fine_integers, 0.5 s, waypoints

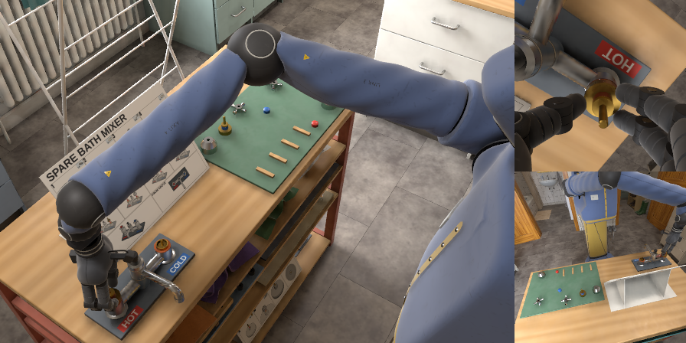R 779 314 99, -1 0 -100, -42 91 0, 28, tips 0 -26 177, 15 25 179, -15 25 178. Base. Camera 175 694 1192, 33 -58 -74, -88 -48 -1
77912,31407,9905,6731,-30625,56,2811,0,-2577,17672,1517,2470,17859,-1517,2497,17842,0,0,0

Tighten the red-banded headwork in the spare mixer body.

77979,31585,9948,21746,-22626,-56,2803,0,-2581,17667,1517,2455,17864,-1517,2486,17847,-2,-5,-4
